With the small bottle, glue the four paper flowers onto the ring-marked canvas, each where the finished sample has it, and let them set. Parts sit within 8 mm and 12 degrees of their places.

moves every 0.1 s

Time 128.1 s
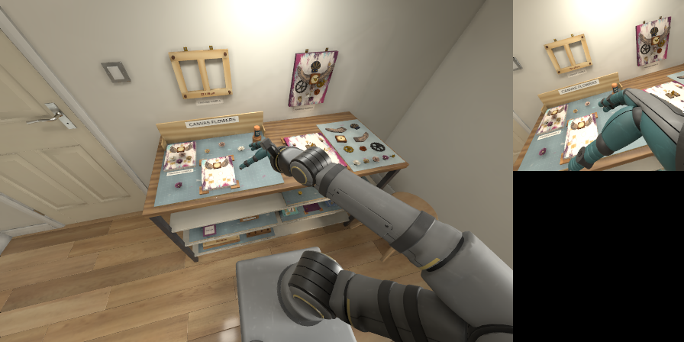C548 R495587344418554518527509596080t513490603i518589604m503590605e574564246

R500500501
hold
Re507503505
Re510505508
hold
hold
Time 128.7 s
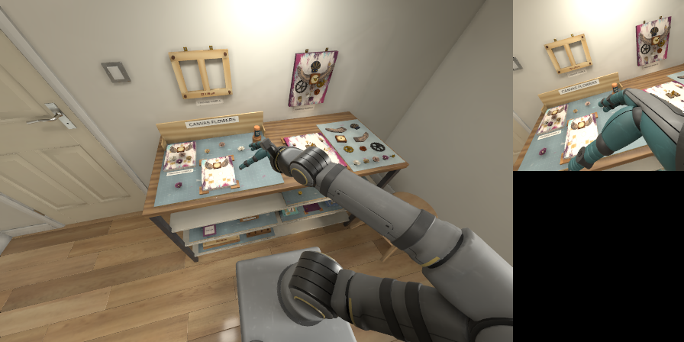C548 R495587344418554518527509596080t513490603i518589604m503590605e576565248

hold
hold
hold
B505504501
B515511502
B528521504
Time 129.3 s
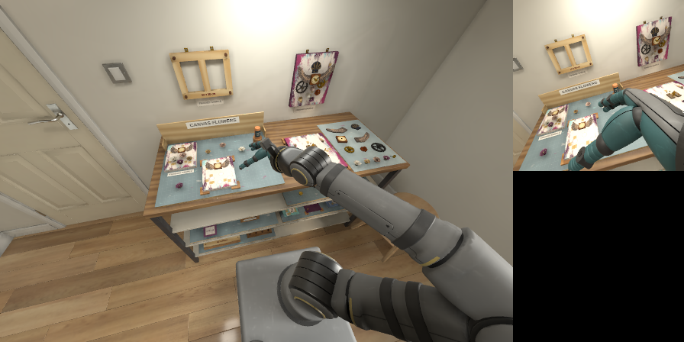C548 R494587345417554518526509596080t513490603i518589604m503590605e574565250

B539530506
B546536508
B548538508
B547536508
B541532506
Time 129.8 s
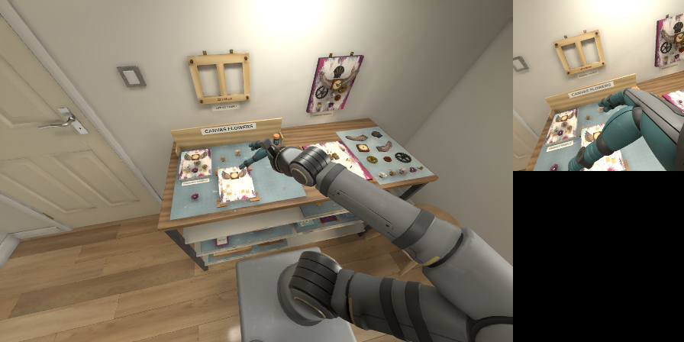C549 R495585345417554517525509596080t513490603i518589604m503590605e578563250

B532525505
B520516503
hold
hold
hold
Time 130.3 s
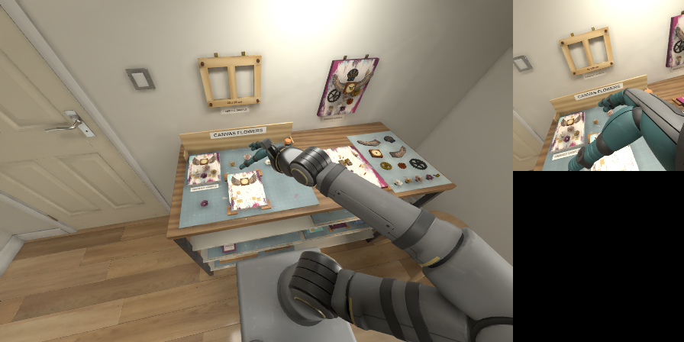C549 R494588345418554517526509596080t513490603i518589604m503590605e575565249

hold
hold
hold
R501499502501500498500
R503496506504500494500e492494498
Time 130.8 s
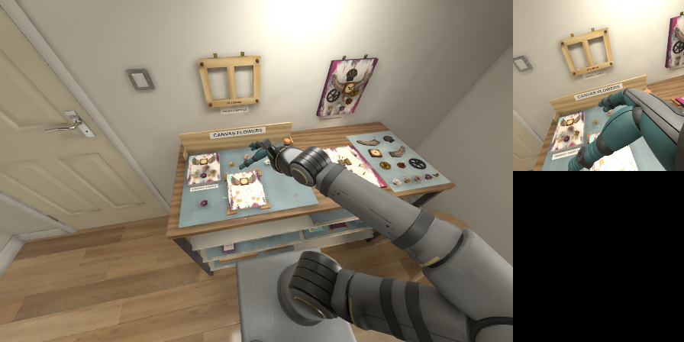C548 R493583342418555518526508596080t513490603i518589604m503590605e574560246

R506493511507500487500e484489496
R508491516510499480500e474483494
R509489521512498472500e464478495
R510489526514496465500e454474498
R509491532513494459500e447472504
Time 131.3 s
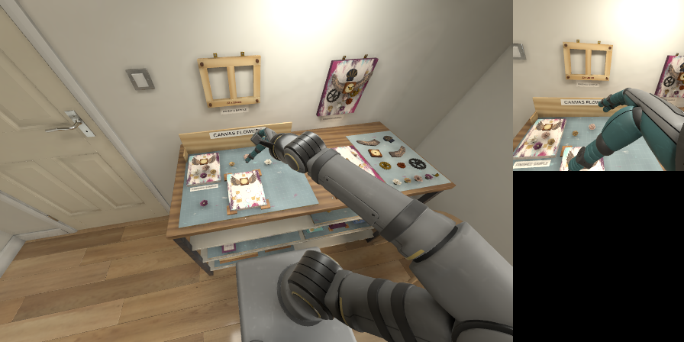C548 R497580349439575526523485596080t513490603i518589604m503590605e564554245

R507495537512491454500e441472513
R505502543508488451500e438473524
R505511548504484449500e439477536
R505521553500480449500e444482548
R508530557496476452500e453488559
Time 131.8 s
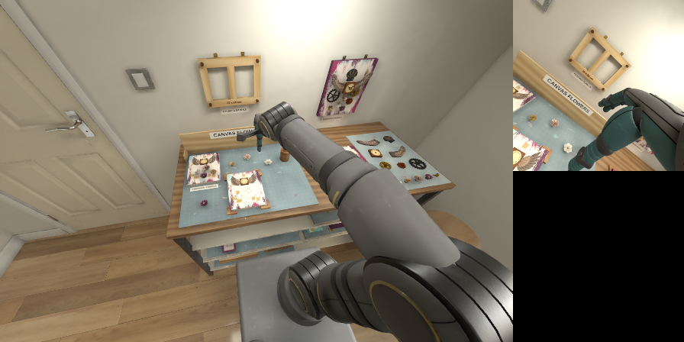C548 R501583367494596527487473595080t513490603i518589604m503590605e540544255

R512538559492473457500e465495568
R517543560490471464500e479502573
R523546559489470471500e495509575
R529545557490469478500e509515572
R534542554492470485500e521520566
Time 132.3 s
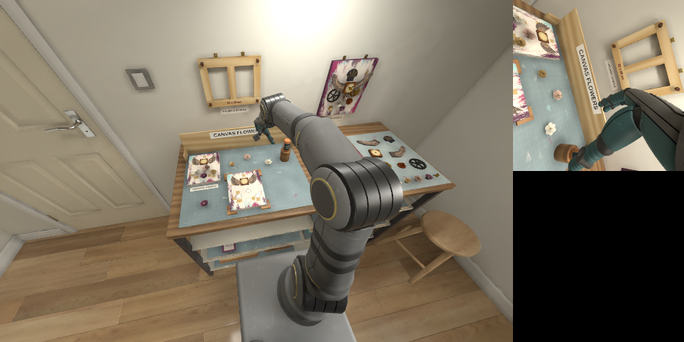C548 R509604393530594519444501583080t513490603i518589604m503590605e532549286

R539536549496472492500e530523557
R541529544499476497500e535525547
R543522538502479500500e537525537
R541516532504483502500e536523528
R538510526505487502500e532520520
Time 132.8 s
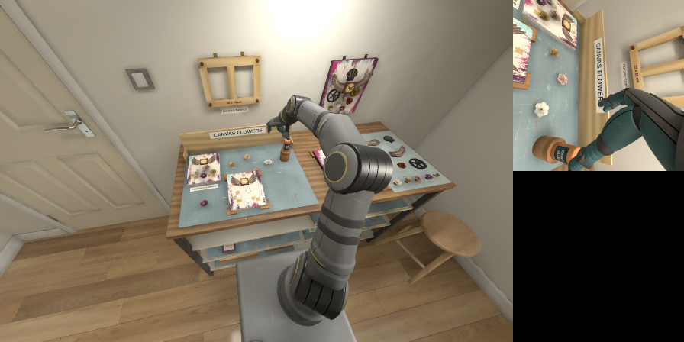C548 R525615409526593527421504562080t513490603i518589604m503590605e544558305

R531506519505491502500
R522503513504494501500
R513502507
hold
hold
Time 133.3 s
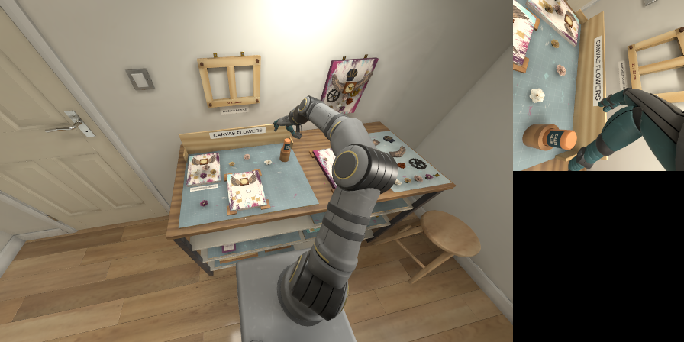C548 R532616414523592533417501556080t513490603i518589604m503590605e551563309

hold
R502508502t500501500i500499500m500499500
R504518505t500506501i500494501m500493500
R506527507t500511501i500489501m500488500
R507531509t500515501i500486501m500488500
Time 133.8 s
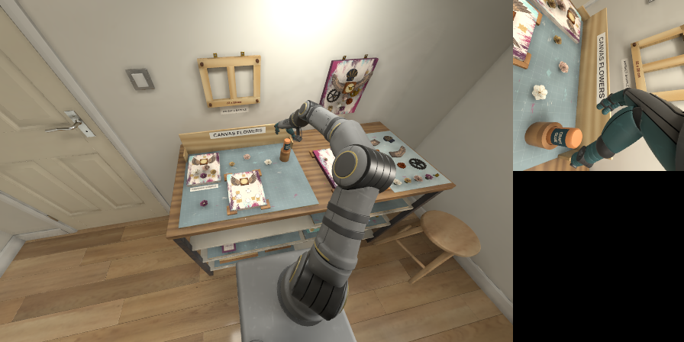C548 R533622415523592533417501556069t513498605i518580606m503581605e552564310

R507533509t500513500i500488500m500488500
R507533510t500502500i500499500m500499500
R507530509t500507500i500496500m500496500
R507527508t500503500i500498500m500496500
R506523507t500505500i500498500m500498500
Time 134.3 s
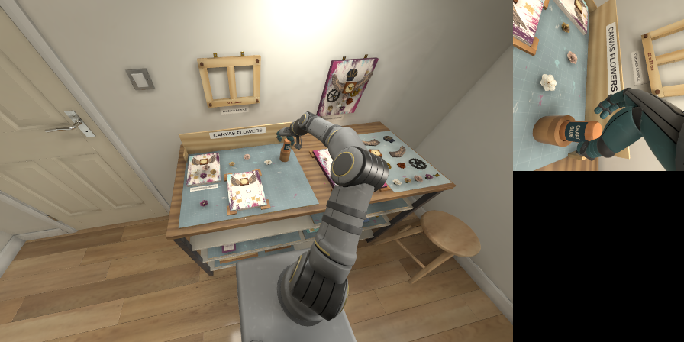C548 R536634419523592533417501556050t513509605i518571606m503572605e555570315

R505519506t500500499i500499500m500498500
R503512505t500502500i500499500
Rt500499500
R501502501
Rt500502500i500498500m500497500
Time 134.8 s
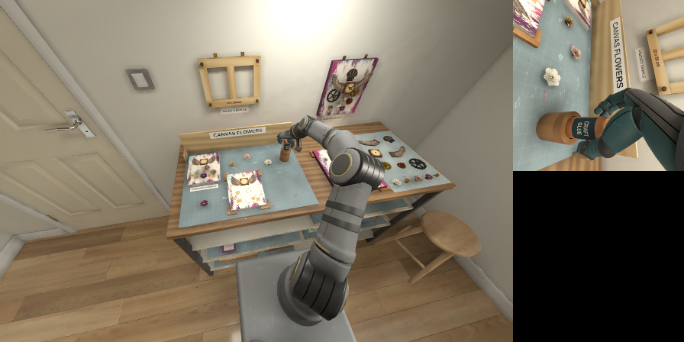C548 R537638420523592533417501556048t513509604i518570606m504571605e556573318

Rt500505500i500496500m500495500
Ri500496500m500495500
Rt500504500i500495500m500495500
Rt500504500i500495500m500495500
Rt500504500i500494500m500495500
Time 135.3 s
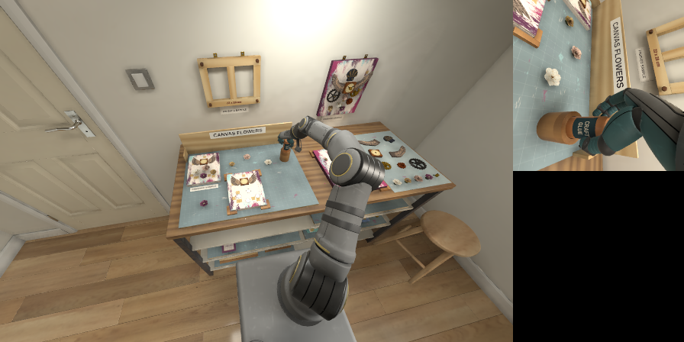C548 R537638420523592533417501556036t513515605i518564606m504564605e556573317

Rt500504500i500494500m500495500
Rt500504500i500494500m500495500
Rt500504500i500493500m500495500
Rt500502499i500497499m500499499
Rt500507499i500496499m500499499
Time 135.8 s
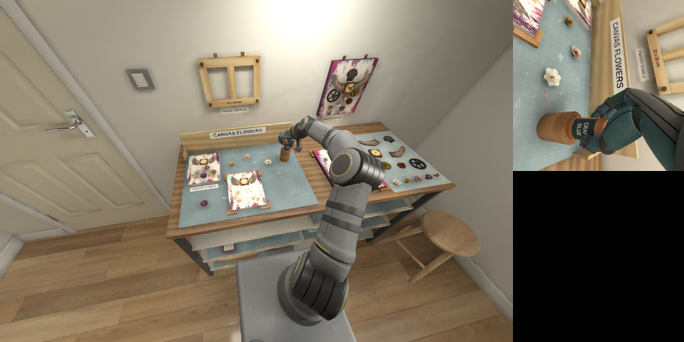C548 R537638420523592533417501556029t513517605i518558606m504558605e556573317

Rt500510498i500495498m500499499
hold
Ri500494498m500497499
Rt501507499i500494499
Rt501506499i499495499
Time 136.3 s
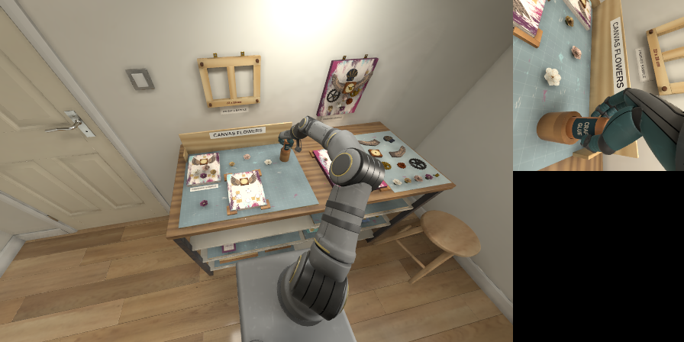C548 R537638420523592533417501556027t513518604i518558605m503559605e556573317

hold
Rm500498500
hold
R500493500
R500482500
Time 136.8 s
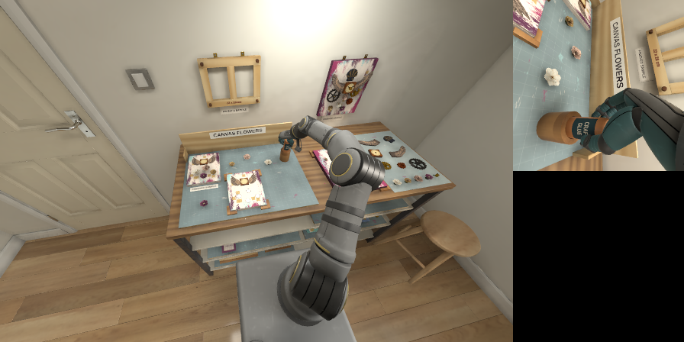C548 R537638420523592533417501556028t513518604i517558605m503559605e556573317

R500469500
R500459500
R498455497500499501500
R493456491500497501500t500508499m500497499
R486463482500495500500t500509498i500494499
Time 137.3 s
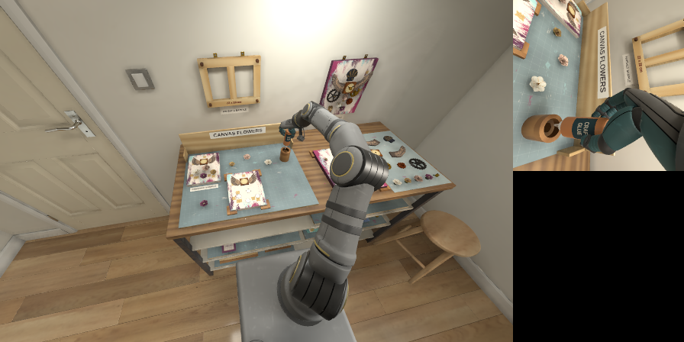C548 R536622419522592533416500555027t513518605i517558605m503558605e554569315

R478475473500492500500
R470487463500490500500
R463496455500487500500
R458502448500485500500
R454505444500484500500
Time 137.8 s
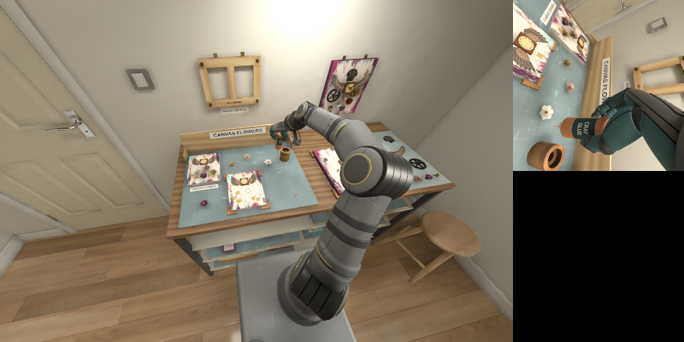C548 R523618403517592537409500541027t513518604i518558606m503558605e553559304

R453507442500483500500
R452508441500483500500
R452509441500483500500
R452510441499483500500
R453513443499483501500
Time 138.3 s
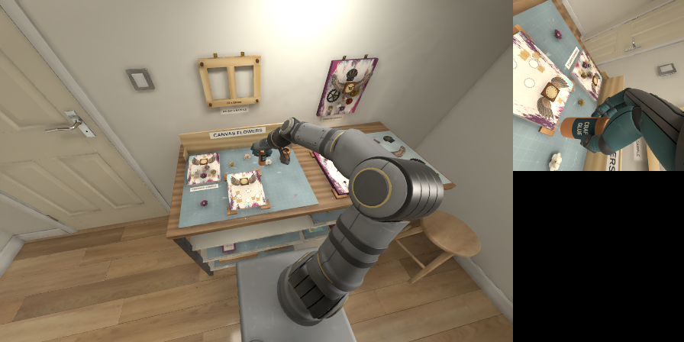C548 R503621380508591540402500519027t513518604i518558606m503558605e549552290

R455518445499484501500
R463522454499486501500
R474525467500490500500
R485521481500494500500
R493513491
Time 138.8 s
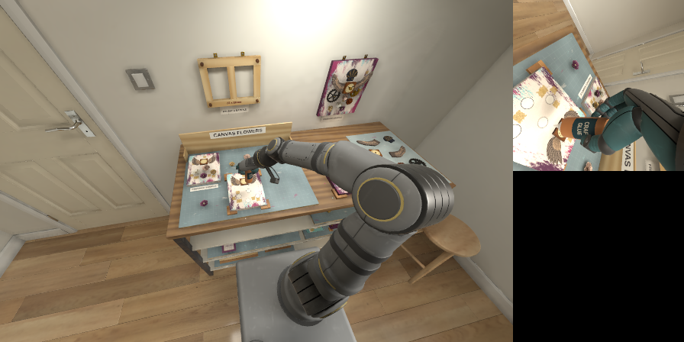C548 R491630365502591541400500504027t513518604i518558606m503558605e548550286

hold
hold
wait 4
R501499502
hold
hold
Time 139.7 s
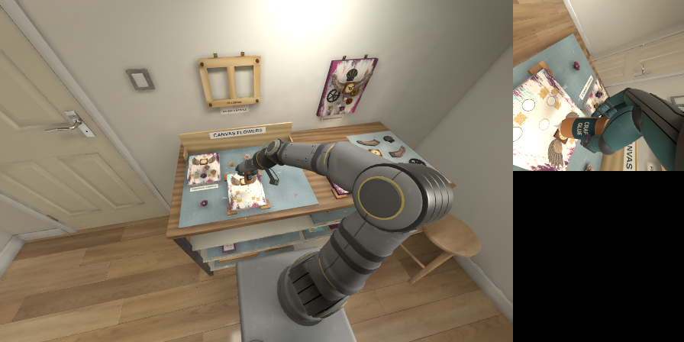C548 R491631365501591540400500504027t513518604i518558606m503558605e549551286

hold
hold
R500507499
R500514498
R500518498
R500517499
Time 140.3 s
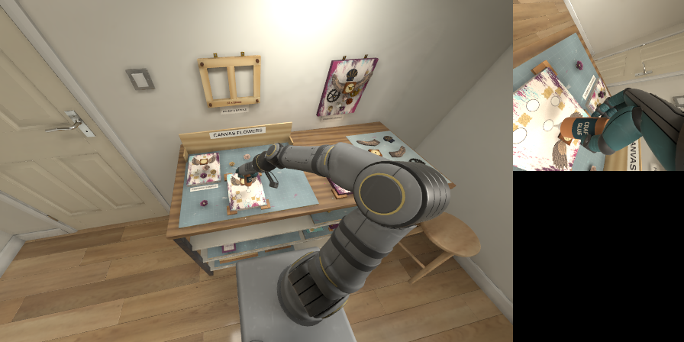C548 R491635364501591541400500504027t513518604i518558606m503558605e550551288

R501512499
hold
R501502500
R501499500
R503495499
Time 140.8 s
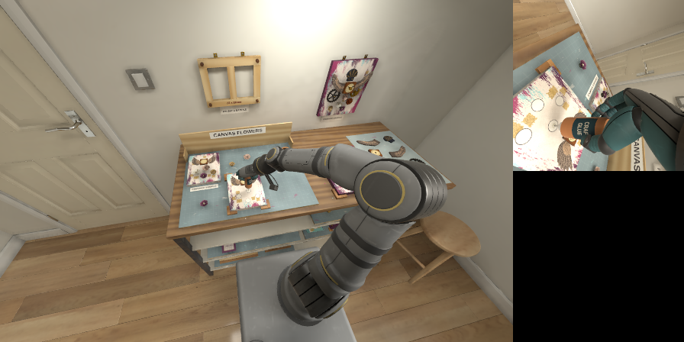C548 R491637364501591540400500504027t513518604i518558606m503558605e552552290

R508491495
R523491486
R536493478
R533501480
R520508487
